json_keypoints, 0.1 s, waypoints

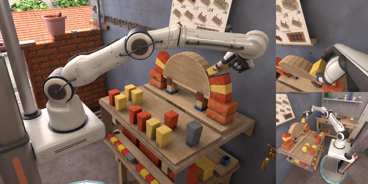R 776 -235 317, -1 70 -72, 100 0 -1, 50, tips 21 30 176, 33 101 178, 9 101 178, -15 61 79, -31 59 72. Base. Camera -155 -823 709, 52 72 -46, 81 -58 -1
{"arm": {"points": [776.6, -318.1, 403.2, 740.9, -234.7, 317.2, 810.6, -234.4, 316.7], "thumb": [21.0, 29.9, 176.4], "index": [33.2, 100.9, 178.2], "middle": [9.2, 101.1, 177.8], "ring": [-14.6, 60.8, 79.4], "little": [-31.2, 59.4, 71.9]}, "base": [0.0, 0.0, 0.000]}

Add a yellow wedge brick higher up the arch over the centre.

{"arm": {"points": [783.0, -319.7, 396.4, 755.9, -234.5, 311.7, 811.5, -234.7, 312.0], "thumb": [24.4, 61.8, 168.4], "index": [31.5, 85.0, 174.3], "middle": [8.1, 86.1, 172.6], "ring": [-15.0, 61.3, 79.0], "little": [-30.2, 58.7, 72.8]}, "base": [-0.1, -0.1, 0.000]}
